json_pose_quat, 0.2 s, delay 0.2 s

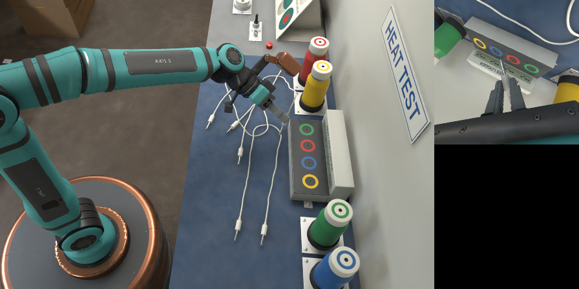R 666 288 140, 78 -24 -58, -22 76 -61, 12. Camera 581 -337 906, -9 55 -83, 99 15 -1
{"arm": {"position": [0.666, 0.288, 0.140], "rotation": [0.385, -0.242, 0.856, -0.247], "gripper": 0.012}}

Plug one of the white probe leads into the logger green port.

{"arm": {"position": [0.713, 0.317, 0.144], "rotation": [0.539, -0.068, 0.839, -0.043], "gripper": 0.000}}
